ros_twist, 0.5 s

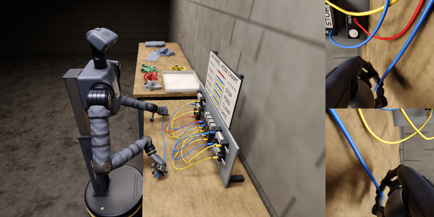R 361 -335 28, -19 -66 -73, 96 -28 0, 2, tips 18 35 106, 19 59 108, 6 45 62, -10 42 56, -22 42 50. L 446 309 29, 9 67 -73, -99 13 0, 3, tips 17 -34 106, 18 -59 108, 7 -45 62, -10 -43 56, -22 -42 51. Base. Camera 320 -1067 989, 7 84 -54, 100 -7 1

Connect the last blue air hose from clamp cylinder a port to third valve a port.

right_twist: {linear: {x: 0.056, y: 0.032, z: 0.179}, angular: {x: -0.06, y: 0.02, z: 0.00}}
right_gripper: {position: 0.000}
right_thumb: {thumb_x: 0.000, thumb_y: 0.000, thumb_z: 0.000}
right_index: {index_x: 0.000, index_y: 0.000, index_z: 0.000}
right_middle: {middle_x: 0.000, middle_y: 0.000, middle_z: 0.000}
right_ring: {ring_x: 0.000, ring_y: 0.000, ring_z: 0.000}
right_little: {little_x: 0.000, little_y: 0.000, little_z: 0.000}
left_twist: {linear: {x: 0.008, y: -0.020, z: 0.179}, angular: {x: 0.06, y: 0.02, z: 0.00}}
left_gripper: {position: 0.000}
left_thumb: {thumb_x: 0.001, thumb_y: -0.003, thumb_z: -0.001}
left_index: {index_x: 0.000, index_y: 0.004, index_z: -0.002}
left_middle: {middle_x: 0.000, middle_y: 0.000, middle_z: 0.000}
left_ring: {ring_x: 0.000, ring_y: 0.000, ring_z: 0.000}
left_little: {little_x: 0.000, little_y: 0.000, little_z: 0.000}
cmd_vel: {linear: {x: 0.000, y: 0.000}, angular: {z: 0.000}}
